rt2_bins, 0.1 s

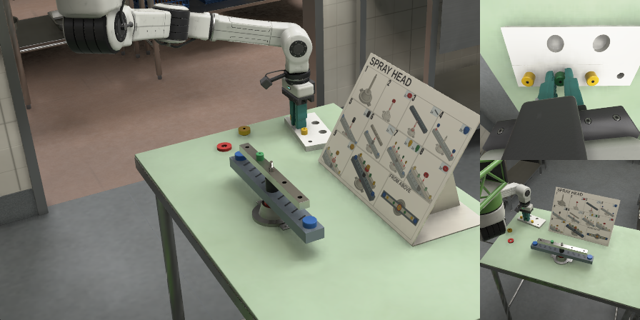R 869 124 30, 0 0 -100, 0 -100 0, 17. Base. Camera -1 -1540 935, 34 81 -47, 91 -41 -6

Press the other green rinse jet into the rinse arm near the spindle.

0 127 127 141 128 128 128 235 128 128 128
